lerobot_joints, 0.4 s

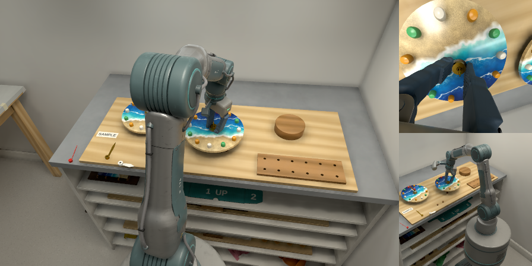R joints 6 16 107 10 53 19, 536 -18 82, 8 13 -99, 51 85 15, 27. Torso joints 49. Base. Camera -201 -171 789, 68 19 -71, 21 -98 -5
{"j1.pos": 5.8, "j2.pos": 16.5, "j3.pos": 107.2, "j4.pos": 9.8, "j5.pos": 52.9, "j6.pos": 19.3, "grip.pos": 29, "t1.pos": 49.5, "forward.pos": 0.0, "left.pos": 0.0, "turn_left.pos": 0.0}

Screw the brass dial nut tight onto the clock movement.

{"j1.pos": 5.8, "j2.pos": 16.4, "j3.pos": 107.5, "j4.pos": 9.7, "j5.pos": 52.0, "j6.pos": 25.1, "grip.pos": 17, "t1.pos": 49.4, "forward.pos": 0.0, "left.pos": 0.0, "turn_left.pos": 0.0}
